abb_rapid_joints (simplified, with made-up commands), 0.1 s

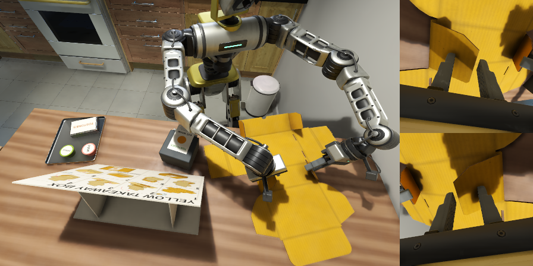R joints 89 14 -90 53 -68 69 39, 592 -10 54, 4 50 -87, -8 -86 -50, 34. L joints 93 22 -103 40 -50 80 8, 606 147 54, -5 -49 -87, -8 -87 50, 34. Torso joints 354. Base. Camera 725 -311 660, -51 15 -85, 27 96 1
T_ROB_R: MoveAbsJ [88.8,14.4,-90.0,52.8,-67.8,69.3,39.0], v10, fine, tool0;
T_ROB_R: g_MoveTo 33.9;
T_ROB_L: MoveAbsJ [93.2,21.7,-102.9,39.5,-49.5,79.9,7.8], v10, fine, tool0;
T_ROB_L: g_MoveTo 34.4;
Set_torso [354.3];
Set_base [0.0,0.0,0.0];

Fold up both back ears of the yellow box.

T_ROB_R: MoveAbsJ [87.0,11.3,-90.3,49.6,-68.4,67.5,38.2], v150, fine, tool0;
T_ROB_L: MoveAbsJ [91.4,20.4,-102.8,40.0,-49.8,77.3,8.4], v150, fine, tool0;
